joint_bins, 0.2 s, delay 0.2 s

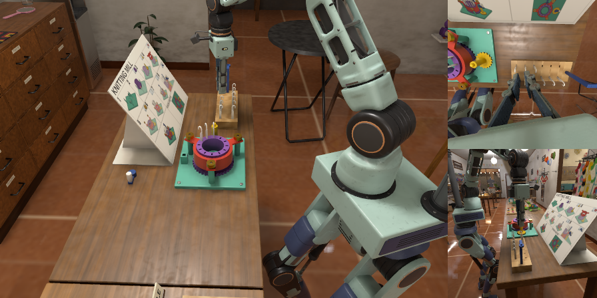R joints 66 36 -5 82 4 63 -69, 225 -527 1011, 0 1 -100, -5 -100 -1, 14. Torso joints 378. Base. Camera 532 463 1573, -24 -74 -63, -95 30 0

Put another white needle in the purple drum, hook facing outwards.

130 138 127 128 132 118 135 26 128 128 128 128
